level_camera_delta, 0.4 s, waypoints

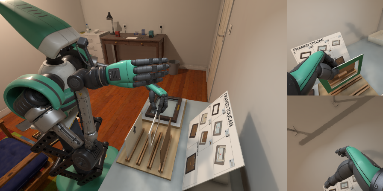R 18 175 431, 83 12 54, 54 -35 -76, 96, tips 15 -12 123, 21 106 124, 4 106 125, -13 107 122, -28 104 102. L 43 442 521, -7 89 -46, -88 16 44, 0, tips 16 -40 124, 21 -53 126, 3 -50 123, -12 -47 121, -28 -49 109. Base. Camera 1463, -2 56 83, 100 4 0

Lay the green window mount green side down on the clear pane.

R500500500500501501500 L496499513500501499500t504462478i498527486m501507496r500504498l500500500
